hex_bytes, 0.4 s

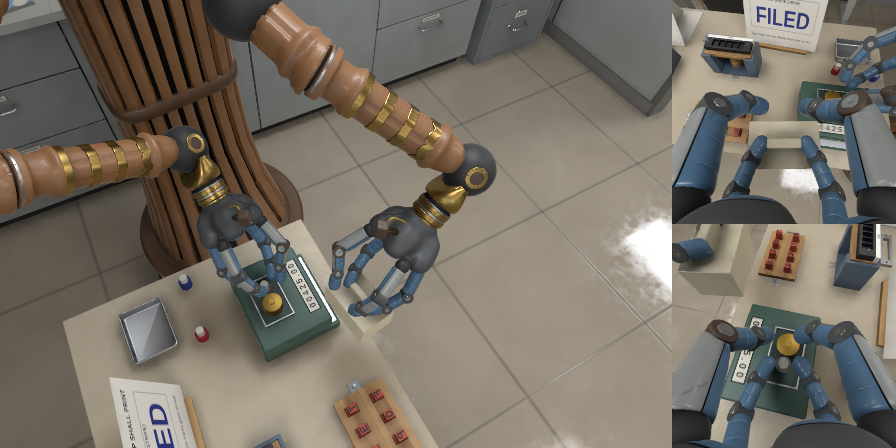R -114 851 424, 48 69 -55, -85 51 -11, 41, tips 0 -31 179, 30 0 179, 0 30 179, -30 0 179. L 53 781 365, -60 67 -44, -80 -53 28, 61, tips 0 39 179, 40 0 179, 2 -42 179, -42 2 180. Camera 995, 2 84 55, 100 -3 0

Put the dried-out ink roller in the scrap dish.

7AC85386F800800800D0380081E8007E38008018007E380181D8008017FF7FF7F7800800800C328008008008008008007F380D7F380D7F27F3
